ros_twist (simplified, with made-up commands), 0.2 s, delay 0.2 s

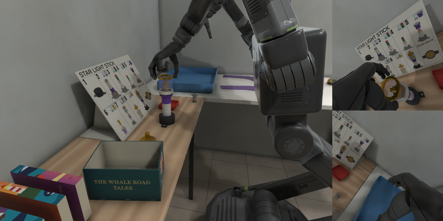R 374 -402 335, 0 0 -100, 100 0 0, 96, tips 15 -12 123, 21 106 124, 4 106 125, -13 107 122, -28 104 102. L 451 12 213, 1 0 -100, -95 -30 -1, 67, tips 15 -6 124, 24 -87 125, 6 -88 125, -10 -40 66, -21 -39 59. Base. Camera 198 812 415, 28 -88 -39, -96 -29 -3

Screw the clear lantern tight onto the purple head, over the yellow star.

right_twist: {linear: {x: 0.004, y: 0.000, z: -0.001}, angular: {x: 0.00, y: 0.00, z: 0.00}}
right_gripper: {position: 0.096}
right_thumb: {thumb_x: 0.000, thumb_y: 0.000, thumb_z: 0.000}
right_index: {index_x: 0.000, index_y: 0.000, index_z: 0.000}
right_middle: {middle_x: 0.000, middle_y: 0.000, middle_z: 0.000}
right_ring: {ring_x: 0.000, ring_y: 0.000, ring_z: 0.000}
right_little: {little_x: 0.000, little_y: 0.000, little_z: 0.000}
left_twist: {linear: {x: -0.001, y: -0.002, z: 0.001}, angular: {x: -0.01, y: 0.01, z: 1.52}}
left_gripper: {position: 0.057}
left_thumb: {thumb_x: 0.000, thumb_y: -0.033, thumb_z: 0.000}
left_index: {index_x: 0.000, index_y: 0.026, index_z: 0.000}
left_middle: {middle_x: 0.000, middle_y: 0.028, middle_z: 0.000}
left_ring: {ring_x: 0.000, ring_y: 0.000, ring_z: 0.000}
left_little: {little_x: 0.000, little_y: 0.000, little_z: 0.000}
cmd_vel: {linear: {x: 0.000, y: 0.000}, angular: {z: 0.00}}
